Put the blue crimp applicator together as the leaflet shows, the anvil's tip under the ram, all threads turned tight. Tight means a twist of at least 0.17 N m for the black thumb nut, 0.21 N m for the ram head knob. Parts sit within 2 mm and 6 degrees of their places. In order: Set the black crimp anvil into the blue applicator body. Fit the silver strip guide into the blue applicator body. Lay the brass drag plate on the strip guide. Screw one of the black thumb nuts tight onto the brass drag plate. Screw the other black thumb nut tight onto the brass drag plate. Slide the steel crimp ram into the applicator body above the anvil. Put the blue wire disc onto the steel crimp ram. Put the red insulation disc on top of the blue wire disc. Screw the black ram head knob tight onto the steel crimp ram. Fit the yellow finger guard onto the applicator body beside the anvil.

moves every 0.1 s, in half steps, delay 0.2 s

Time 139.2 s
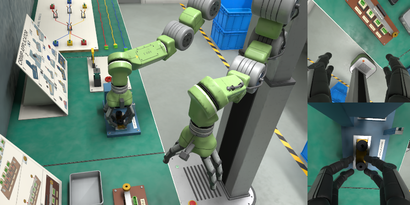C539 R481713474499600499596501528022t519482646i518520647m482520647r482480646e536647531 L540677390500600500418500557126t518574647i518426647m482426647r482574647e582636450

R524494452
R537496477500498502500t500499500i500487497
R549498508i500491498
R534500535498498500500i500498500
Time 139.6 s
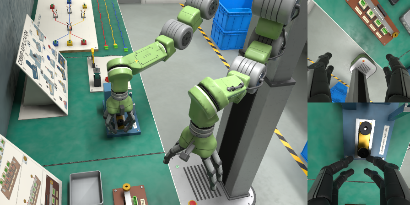C539 R484713465500600500596500529027t519480647i518523647m482520647r482480646e534642524 L540677389500600500418500557126t518574647i518426647m482426647r482574647e582636450

R511498549498496500500i500501501
R490500553
R479504555
R471504533502500498500t502512498i500501500
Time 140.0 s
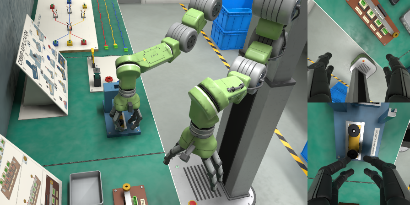C539 R489712470499600499595502532032t517471648i518519647m482520647r482480646e540648529 L541677389500600500418500557126t518574647i518426647m482426647r482574647e582636450

R465500501500498500500t501510498
R475498471500498500500t500502500
R494498456500498500500t500499500
R515498452
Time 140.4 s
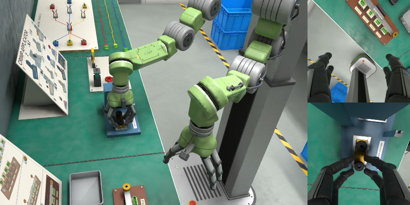C539 R483713475500600499595501533022t519482646i518520647m482520647r482480646e537648531 L540677390500600500418500557126t518574647i518426647m482426647r482574647e582636450

R527494456500498502500
R530496479500498502500i500491498
R531500506i500496499
R521500530498498500500i500499500
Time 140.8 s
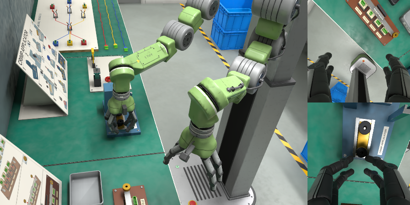C539 R486713465500600500594500534026t519480647i518522647m482520647r482480646e535643525 L540677389500600500418500557126t518574647i518426647m482426647r482574647e582636450

R507498546498496500500
R488498551
R474502550502498498500
R470502529t500509498
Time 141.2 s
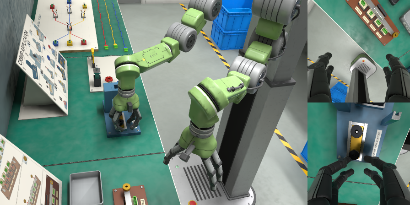C539 R488712470499600499593501536031t518473648i518520647m482520647r482480646e539648529 L540677389500600500418500557126t518574647i518426647m482426647r482574647e582636450

R471498501500498500500
R485498473t500501500
R500498457t500499500
R519498455500498500500
